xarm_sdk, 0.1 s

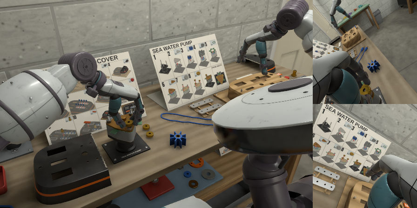R 701 -440 231, 0 0 -100, 100 0 0, 119, tips 21 -14 152, 30 130 154, 6 130 155. L 622 133 154, 0 -4 -100, -14 99 -4, 20, tips 22 -39 152, 34 -79 154, 9 -79 154. Camera -56 305 632, 80 -33 -51, -39 -92 -2
right.set_servo_cartesian([700.5, -440.1, 231.3, -180.0, 0.0, 90.0])
right.set_gripper_position(850)
right.move_thumb(21.3, -13.6, 151.9)
right.move_index(29.9, 129.6, 153.6)
right.move_middle(5.7, 130.2, 154.5)
left.set_servo_cartesian([621.7, 133.0, 154.5, -177.5, -0.1, -171.8])
left.set_gripper_position(145)
left.move_thumb(21.7, -38.8, 151.9)
left.move_index(34.0, -79.5, 153.8)
left.move_middle(9.0, -79.5, 153.7)

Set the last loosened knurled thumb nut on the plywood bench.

right.set_servo_cartesian([700.6, -439.6, 231.5, -180.0, 0.0, 90.0])
right.move_thumb(21.2, -13.5, 151.9)
left.set_servo_cartesian([621.7, 133.0, 155.5, -177.5, -0.1, -171.8])
left.set_gripper_position(37)
left.move_thumb(23.6, -54.6, 147.1)
left.move_index(32.5, -69.8, 151.1)
left.move_middle(8.8, -70.6, 149.9)
